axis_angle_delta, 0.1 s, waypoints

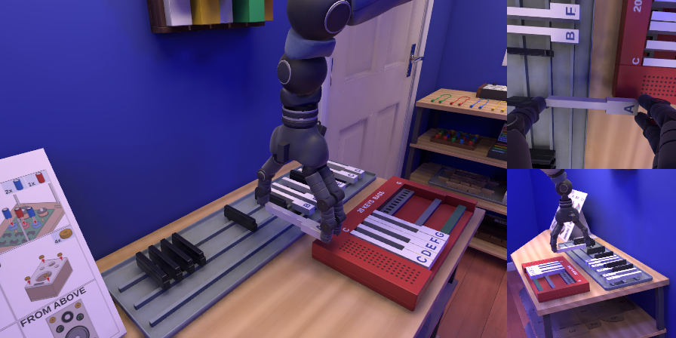R 782 -64 89, 2 1 -100, -100 -5 -2, 139, tips 0 -81 177, 15 81 178, -15 81 178. Base. Camera 442 356 438, 66 -61 -43, -69 -72 -3

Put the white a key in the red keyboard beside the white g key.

position: -1.8 -2.6 -0.1; rotation: -0.15 0.72 -0.68 0.8; gripper: 12.4; thumb: 0.0 1.0 0.2; index: 0.0 -0.7 0.2; middle: 0.0 -0.8 0.2
base: 0.0 0.0 0.0
